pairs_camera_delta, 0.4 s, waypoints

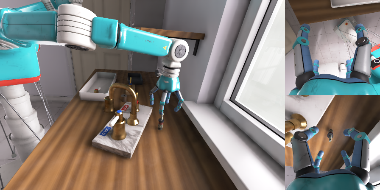R 87 42 545, -8 90 44, 92 23 -30, 84, tips 0 -52 123, 44 0 123, 0 45 123, -47 0 124. L -430 -408 933, -9 90 44, 67 38 -64, 126, tips 0 73 123, 73 0 123, 0 -73 123, -73 0 123. Base. Camera 379, 9 -89 -44

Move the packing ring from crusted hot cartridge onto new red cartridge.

R: position x=+0 y=+0 z=+0 grip=-30 thumb thumb_x=+0 thumb_y=+15 thumb_z=+0 index index_x=-15 index_y=+0 index_z=+0 middle middle_x=+0 middle_y=-15 middle_z=+0 ring ring_x=+19 ring_y=+0 ring_z=+0 | L: position x=+0 y=+0 z=+0 | base forward=+0 left=+0 turn_left=+0.0
